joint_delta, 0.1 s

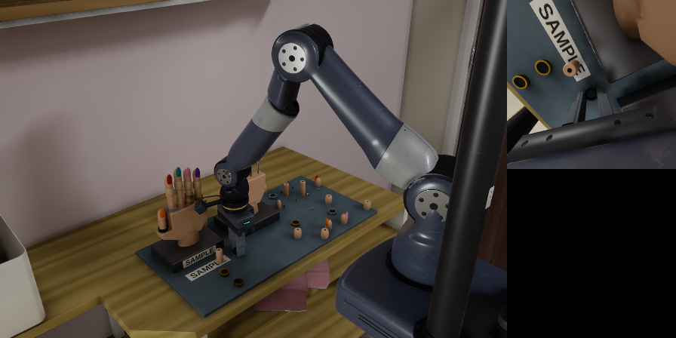R joints -21 55 89 0 36 -60, 487 159 24, 0 -1 -100, 99 -16 0, 23. Torso joints 550. Base. Camera -308 746 745, 69 -56 -45, -64 -77 -3

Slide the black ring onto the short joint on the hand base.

R501473508499513499478 B500500500
